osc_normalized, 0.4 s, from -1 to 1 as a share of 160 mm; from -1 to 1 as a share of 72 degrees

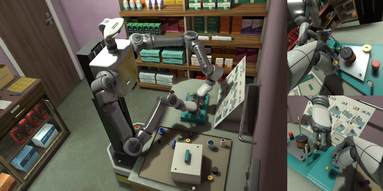R 545 -36 62, 4 29 -96, 97 23 11, 5, tips 17 40 134, 26 61 136, 7 61 135, -11 43 71. L 569 77 49, 0 -1 -100, 57 82 -1, 12, tips 17 -37 133, 25 -64 134, 3 -68 134, -10 -45 62. Base. Camera 831 -1061 1168, -39 65 -65, 91 37 -18

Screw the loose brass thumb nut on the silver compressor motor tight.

[0.000, 0.000, 0.000, 0.000, 0.000, 0.000, 0.75, 0.000, 0.000, 0.000, 0.000, 0.000, 0.000, 0.000, 0.000, 0.000, 0.000, 0.000, 0.000, -0.001, -0.003, -0.001, 0.001, -0.001, -0.392, 1.00, -0.006, 0.029, 0.024, 0.004, -0.005, 0.011, 0.000, 0.000, 0.000, -0.001, -0.014, -0.007, 0.000, 0.000, 0.000]
